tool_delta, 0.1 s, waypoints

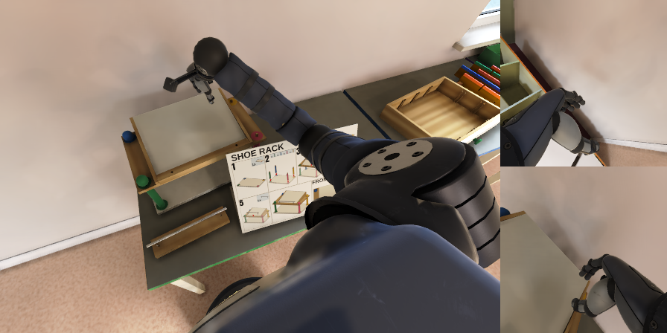R -136 441 560, 9 98 19, -57 -11 81, 46, tips 15 16 125, 23 77 126, 6 77 126, -10 40 66, -21 39 60. L -637 457 -121, -53 77 37, 63 64 -44, 78, tips 15 -1 124, 21 -93 126, 4 -93 125, -12 -94 122, -28 -95 107. Base. Head -40 56. Camera 765, 0 83 55, 100 0 0

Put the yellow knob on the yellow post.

R406461512502500509500t500500500l500500500 L500500500499500500499t500500500i500500500m500501500r500500500l500500500 B500500500 E501500
